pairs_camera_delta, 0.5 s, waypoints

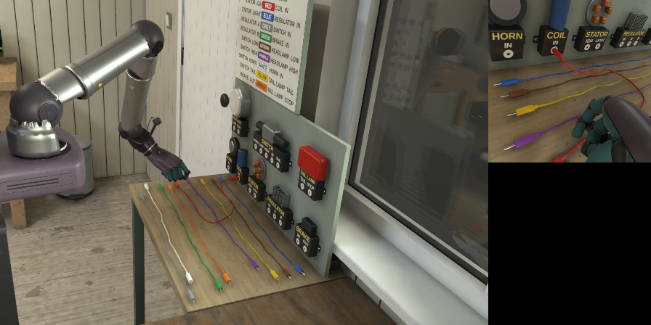R -233 56 1633, 14 74 65, 89 19 -41, 21, tips 17 22 106, 17 72 108, 7 44 74, -10 40 66, -21 39 60. Base. Camera 742, 7 -92 -39

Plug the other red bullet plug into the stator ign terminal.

position x=+0 y=+34 z=+26 rotation rx=+1.0 ry=-9.6 rz=-4.1 grip=-1 thumb thumb_x=+0 thumb_y=+0 thumb_z=+0 index index_x=+0 index_y=+0 index_z=+0 middle middle_x=+0 middle_y=+0 middle_z=-1 ring ring_x=+0 ring_y=+0 ring_z=+0 little little_x=+0 little_y=+0 little_z=+0 | base forward=+0 left=+0 turn_left=+0.0
